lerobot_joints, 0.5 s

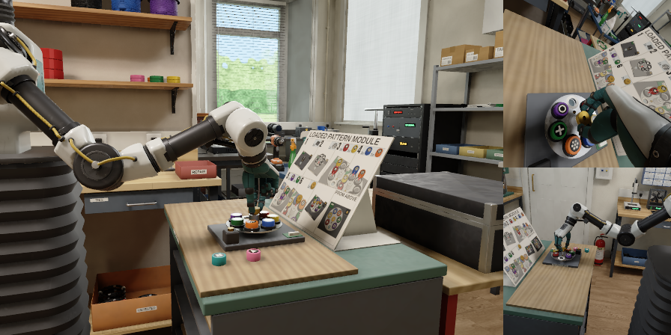R joints 37 18 79 45 -93 -47, 570 -274 89, 0 0 -100, 62 78 0, 24, tips 15 26 124, 24 66 125, 6 63 125, -10 40 66, -21 39 60. Torso joints 429. Base. Camera 260 -1112 317, 33 93 -14, 94 -34 1
{"j1.pos": 36.6, "j2.pos": 17.6, "j3.pos": 79.5, "j4.pos": 45.1, "j5.pos": -92.7, "j6.pos": -47.5, "grip.pos": 25, "thumb_x.pos": 15.1, "thumb_y.pos": 26.2, "thumb_z.pos": 124.2, "index_x.pos": 24.0, "index_y.pos": 66.2, "index_z.pos": 124.9, "middle_x.pos": 6.5, "middle_y.pos": 63.4, "middle_z.pos": 125.3, "ring_x.pos": -9.6, "ring_y.pos": 40.1, "ring_z.pos": 66.1, "little_x.pos": -21.5, "little_y.pos": 39.0, "little_z.pos": 59.6, "t1.pos": 428.8, "forward.pos": 0.0, "left.pos": 0.0, "turn_left.pos": 0.0}

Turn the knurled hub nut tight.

{"j1.pos": 31.5, "j2.pos": 16.1, "j3.pos": 87.1, "j4.pos": 36.2, "j5.pos": -87.5, "j6.pos": -31.1, "grip.pos": 5, "thumb_x.pos": 16.2, "thumb_y.pos": 48.1, "thumb_z.pos": 118.1, "index_x.pos": 22.5, "index_y.pos": 56.2, "index_z.pos": 122.0, "middle_x.pos": 6.2, "middle_y.pos": 54.4, "middle_z.pos": 120.9, "ring_x.pos": -9.5, "ring_y.pos": 40.1, "ring_z.pos": 60.8, "little_x.pos": -19.9, "little_y.pos": 39.0, "little_z.pos": 54.3, "t1.pos": 428.8, "forward.pos": -0.1, "left.pos": 0.0, "turn_left.pos": 0.0}
